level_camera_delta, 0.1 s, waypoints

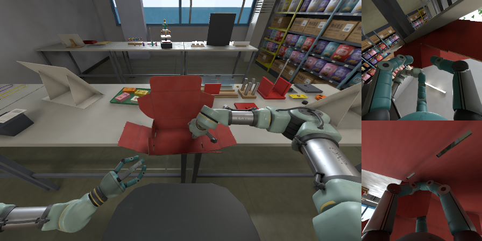R 73 493 446, -14 87 48, -96 0 -27, 0, tips 0 -8 143, 3 0 143, -10 5 145. L -171 475 253, 68 0 73, -73 -3 68, 42, tips 0 29 146, 25 -15 147, -25 -14 147. Base. Head 0 42. Camera 508, 0 68 74, 100 0 0

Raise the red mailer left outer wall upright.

R501517497497500500534t500524483i469484470m533482470 L500501501500501501501i500500500m500500500 B500500500 E496500
